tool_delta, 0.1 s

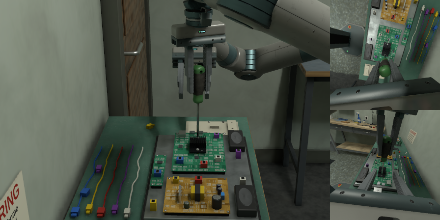R 69 484 1268, -6 47 -88, -100 0 6, 60. L 76 438 1194, 0 100 -1, -96 0 -29, 33. Base. Camera 629, -1 39 92, 100 2 0

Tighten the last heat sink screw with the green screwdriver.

R500500500 L499499499500500420490 B500500500
